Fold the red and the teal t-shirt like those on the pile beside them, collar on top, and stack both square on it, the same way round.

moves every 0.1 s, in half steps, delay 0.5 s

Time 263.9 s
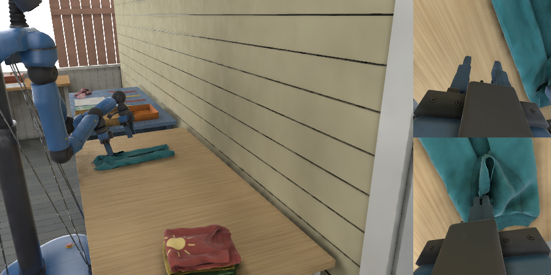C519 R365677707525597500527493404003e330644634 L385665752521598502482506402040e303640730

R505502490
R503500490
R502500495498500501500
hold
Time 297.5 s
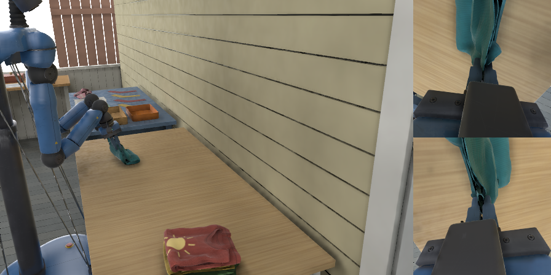C519 R382658690524595519584470546008e327644625 L366658719532594506417531453008e279644723

R503496501
hold
hold
hold
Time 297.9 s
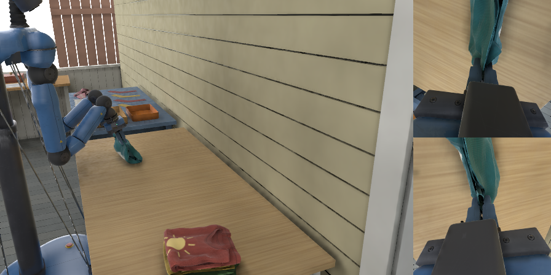C519 R388654693527594521583466545008e331644630 L372653722536593507419535453008e285644722

R500496500 L500496500
R500486500e499488498 L500486500e500488500
R500474500e499472498 L500472500e500472500
R500462500e499462498 L500460500e500462500
R497452499e503460503 L498452501e504460500
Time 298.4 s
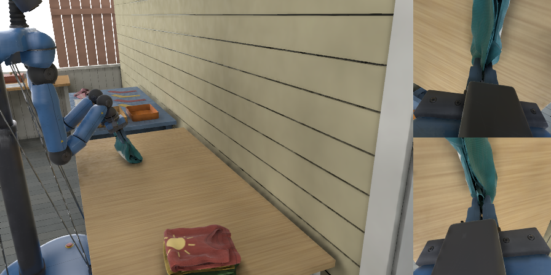C519 R388653693528594521582466545008e331644630 L372653723536593507419535453008e285644722

R500452500e503460503 L498452501e504460500
R500456500e501460502 L500456500e502460499
R500460500e500460500 L500460500e500460500
R500460500e500460500 L500460500e500460500
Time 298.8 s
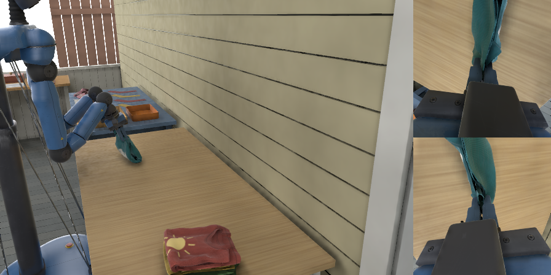C519 R388648693528594521582466545008e331639631 L372647723536593507419535453008e286639722

R500460500e499460498 L500460500e500460500
R500462500e499460498 L500462500e498460501
R500462500e499460498 L500462500e500460500
R500460500e499460498 L500460500e500460500
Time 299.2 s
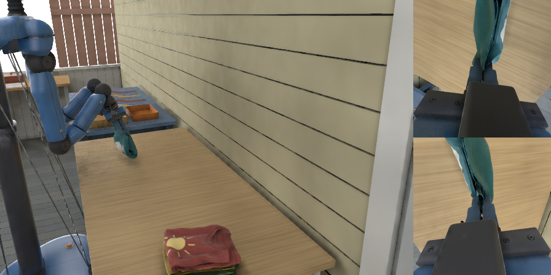C519 R388637693528594521583466545008e332630631 L372637723536593507419535453008e287630722

R500460500e499460498 L500460500e498460501
R500462500e497460497 L500462500e498460501
R499468498e495460493 L500468500e494460500
R499480498e493468492 L498480501e492468501
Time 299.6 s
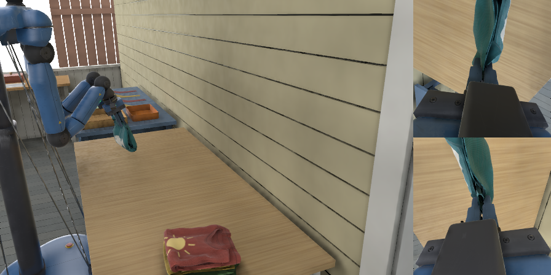C519 R388629693528594521583466545008e332621631 L372628723536593507419535453008e286621722

hold
R500498500
hold
hold
